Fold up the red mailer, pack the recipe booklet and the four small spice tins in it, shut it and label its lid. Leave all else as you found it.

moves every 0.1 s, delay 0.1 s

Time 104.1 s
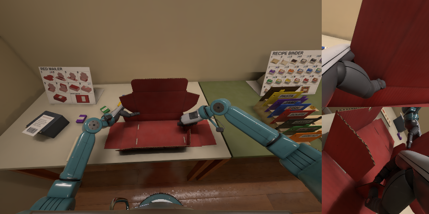C548 R532632334492597524400493494000t517534606i519553607m506546561e603584272 L468619346588545515514506401000t518459623i521448626m504447625e422610244 E500548

Rt500490501i499513500m500498510
Rt500494501i499510500m500498513
Rt500500499m500500513
Rt500502499m499501511
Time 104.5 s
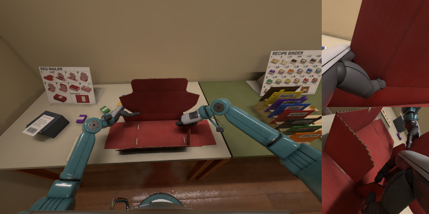C548 R532631334492597524400493494014t517525607i518566607m507543567e604584272 L468619346588545515514506401000t518459623i521448626m504447625e422610244 E500548

Rm499501511
Rt500501500m499501511
Rm499502512
R499500501m499503512
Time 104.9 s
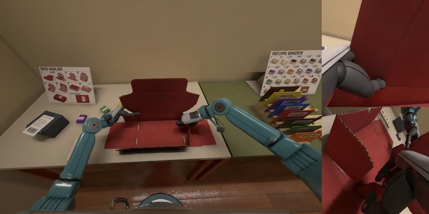C548 R532630334491597525400492494012t517527606i518567607m506541570e604584272 L468619347588545515514506401000t518459623i521448626m504447625e422610244 E500548

R499487497m499504512
R503476496497501500500m500505511
R512472496495502502500m500501502
R521476498492503504500m500499496 L501516496
